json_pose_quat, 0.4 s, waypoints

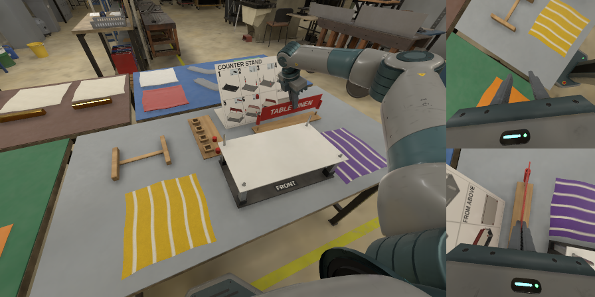R 708 -579 109, 3 -42 -91, -100 -6 0, 3. L 407 435 257, 24 -24 -94, -71 -70 0, 45. Base. Camera 131 -25 554, 66 -22 -72, -31 -95 0
{"right": {"position": [0.708, -0.579, 0.109], "rotation": [0.147, 0.712, -0.669, 0.157], "gripper": 0.003}, "left": {"position": [0.407, 0.435, 0.257], "rotation": [0.066, 0.908, -0.380, 0.162], "gripper": 0.045}, "base": [0.000, 0.000, 0.000]}

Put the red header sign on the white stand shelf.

{"right": {"position": [0.704, -0.463, 0.233], "rotation": [0.150, 0.696, -0.685, 0.154], "gripper": 0.000}}
